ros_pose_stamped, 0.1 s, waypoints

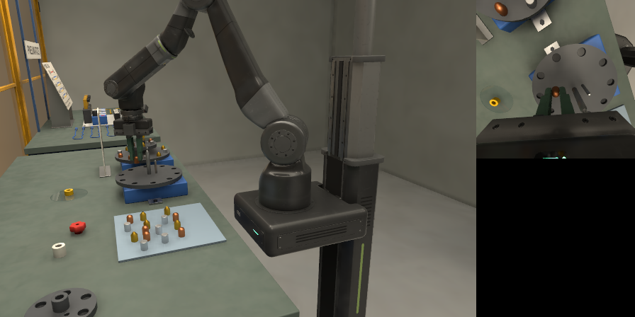R 427 -324 110, 0 1 -100, -91 42 0, 14. Base. Camera 503 847 417, -33 -90 -27, -94 34 -2
pose: {position: {x: 0.4265, y: -0.3243, z: 0.1102}, orientation: {x: -0.537, y: 0.843, z: 0.003, w: 0.003}}
gripper: {position: 0.0145}
base: {forward: 0.0000, left: 0.0000, turn_left: 0.000}

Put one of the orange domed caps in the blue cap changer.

pose: {position: {x: 0.3999, y: -0.3678, z: 0.1102}, orientation: {x: -0.536, y: 0.844, z: 0.002, w: 0.000}}
gripper: {position: 0.0081}
base: {forward: -0.0003, left: 0.0000, turn_left: 0.000}
